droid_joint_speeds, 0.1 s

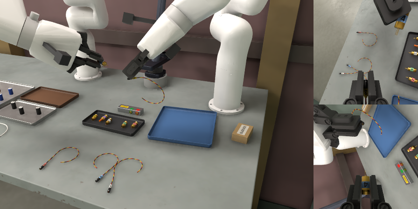R joints 21 26 4 94 52 92 -35, 425 56 245, -64 59 -49, 35 -34 -87, 11. L joints 49 -26 -43 144 -148 -21 87, 406 173 232, 52 -50 -69, -84 -44 -31, 5. Camera 958 560 473, -77 -45 -46, -50 87 -2

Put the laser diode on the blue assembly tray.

[-0.21, 0.62, 0.12, -0.48, 0.11, 0.35, -0.60, 1.00, 1.51, -0.11, -1.38, -0.25, 0.17, -0.08, -0.77, 1.00]
